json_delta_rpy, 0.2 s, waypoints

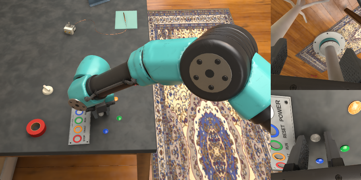R 741 -10 24, 0 0 -100, -32 -95 0, 30. L 652 348 241, 0 0 -100, 0 -100 0, 94. Camera 285 177 764, 49 -36 -80, -61 -79 -2

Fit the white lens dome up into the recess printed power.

{"right": {"position": {"x": 0.4, "y": 0.9, "z": -2.1}, "rotation": {"roll": 0.0, "pitch": -0.1, "yaw": 0.0}}, "left": {"position": {"x": 0.0, "y": 0.1, "z": 0.0}}}
